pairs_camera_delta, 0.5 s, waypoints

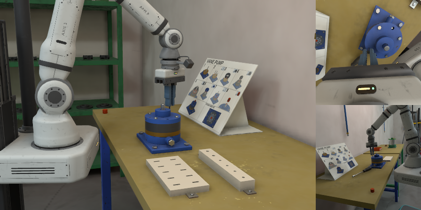R 43 -9 1185, -1 98 20, -68 15 -72, 9. Base. Camera 368, 0 -98 -20

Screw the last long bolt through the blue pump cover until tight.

position x=+0 y=+23 z=+5 rotation rx=+0.0 ry=+0.0 rz=-0.1 grip=-8 | base forward=+0 left=+0 turn_left=+0.0
